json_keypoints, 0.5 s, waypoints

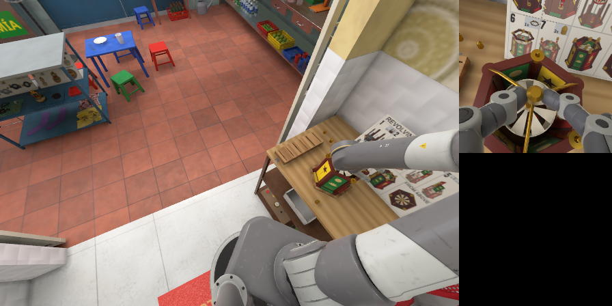R 597 -151 227, 57 -41 -72, -51 -86 9, 14, tips 0 -21 176, 30 104 173, 0 16 178, -30 94 176. Base. Camera 22 184 925, 47 22 -86, 41 -91 -1
{"arm": {"points": [528.8, -101.5, 312.8, 605.4, -136.1, 225.5, 588.1, -165.2, 228.5], "thumb": [0.0, -20.9, 175.6], "index": [30.3, 104.1, 172.8], "middle": [0.0, 16.3, 178.4], "ring": [-30.3, 94.5, 176.0]}, "base": [0.0, 0.0, 0.000]}

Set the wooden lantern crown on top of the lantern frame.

{"arm": {"points": [528.8, -101.6, 333.2, 606.9, -133.0, 245.3, 586.1, -168.1, 248.9], "thumb": [0.0, -25.0, 175.8], "index": [30.3, 104.5, 172.5], "middle": [0.0, 20.7, 179.0], "ring": [-30.3, 95.2, 175.9]}, "base": [0.0, -0.1, 0.000]}
